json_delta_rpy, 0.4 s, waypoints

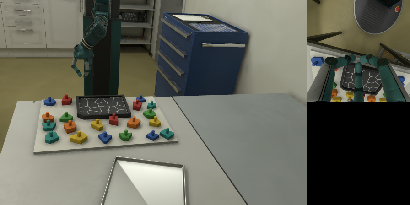R 323 -86 113, 0 0 -100, 12 99 0, 12, tips 0 -18 151, 11 6 150, -10 6 150. Base. Camera 1707 19 691, -87 18 -46, 15 98 10

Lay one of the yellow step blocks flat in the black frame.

{"arm": {"position": {"x": 1.3, "y": 0.4, "z": -0.6}, "rotation": {"roll": 0.0, "pitch": 0.2, "yaw": 0.0}, "grip": 0.15, "thumb": {"thumb_x": 0.0, "thumb_y": -1.9, "thumb_z": 1.4}, "index": {"index_x": 5.9, "index_y": 3.4, "index_z": 2.2}, "middle": {"middle_x": -5.9, "middle_y": 3.4, "middle_z": 2.2}}, "base": {"forward": 109.5, "left": 6.3, "turn_left": 6.8}}
